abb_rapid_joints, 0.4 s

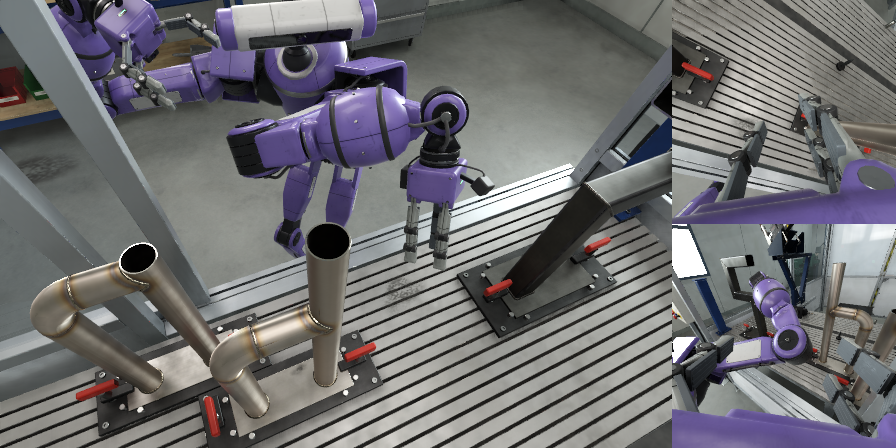R joints 85 69 9 121 -56 71 22, 391 -54 483, 13 96 -26, 94 -20 -28, 128. L joints 132 7 76 123 88 103 -19, 451 438 285, 41 22 -89, 91 -17 38, 54. Torso joints 445. Camera 869 397 878, -55 -19 -81, -37 93 3
T_ROB_R: MoveAbsJ [85.1,68.8,8.9,121.2,-55.7,70.9,21.6], vmax, fine, tool0;
T_ROB_R: g_MoveTo 127.9;
T_ROB_L: MoveAbsJ [132.4,6.6,75.9,123.3,88.5,102.5,-18.8], vmax, fine, tool0;
T_ROB_L: g_MoveTo 53.7;
Set_torso [444.7];

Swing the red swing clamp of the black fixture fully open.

T_ROB_R: MoveAbsJ [85.4,68.9,8.8,121.2,-55.7,70.9,21.6], vmax, fine, tool0;
T_ROB_R: g_MoveTo 128.0;
T_ROB_L: MoveAbsJ [118.6,-2.8,76.2,127.1,104.7,104.7,6.7], vmax, fine, tool0;
Set_torso [443.9];
